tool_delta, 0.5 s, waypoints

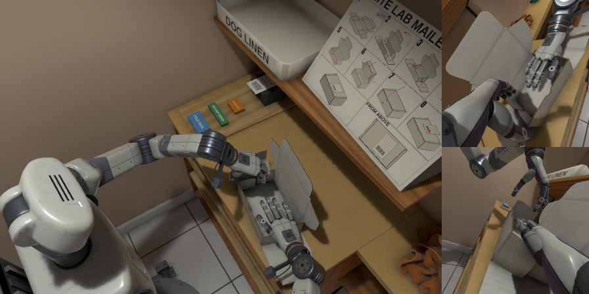R 78 1088 431, -25 88 40, -20 -46 87, 29, tips 55 104 75, 27 143 97, 4 153 102, -17 142 101, -40 123 85. L 9 967 559, -4 99 12, -100 -5 5, 86, tips 15 4 124, 21 -97 125, 4 -97 125, -12 -98 122, -27 -95 107. Base. Camera 1894, -6 81 58, 100 8 0

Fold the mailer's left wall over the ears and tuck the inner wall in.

R500493514498502500501t501499500i500500501m500499500r500503496l500499500 L467492483526490532501t500501500i500500500m500499500r500500500l499496498
